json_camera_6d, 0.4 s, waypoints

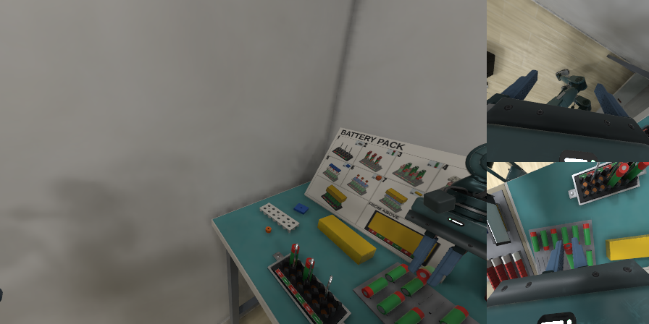R 323 195 329, -28 93 25, -47 -36 81, 17. L -428 222 245, 0 91 42, 69 -30 65, 110. Base. Head 14 25. Camera 445, 0 -91 -42
{"right": {"position": [0.323, 0.195, 0.329], "rotation": [-0.839, -0.111, -0.532, -0.466, -0.357, 0.810], "gripper": 0.017}, "left": {"position": [-0.428, 0.222, 0.245], "rotation": [-0.719, -0.291, 0.631, 0.695, -0.298, 0.654], "gripper": 0.110}, "base": [0.000, 0.000, 0.000], "head": [0.244, 0.433]}

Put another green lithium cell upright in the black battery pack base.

{"right": {"position": [0.247, 0.120, 0.373], "rotation": [-0.629, -0.457, -0.629, -0.513, -0.363, 0.778], "gripper": 0.009}, "left": {"position": [-0.428, 0.222, 0.245], "rotation": [-0.719, -0.291, 0.631, 0.695, -0.299, 0.654], "gripper": 0.110}, "base": [0.000, 0.000, 0.000], "head": [0.245, 0.433]}
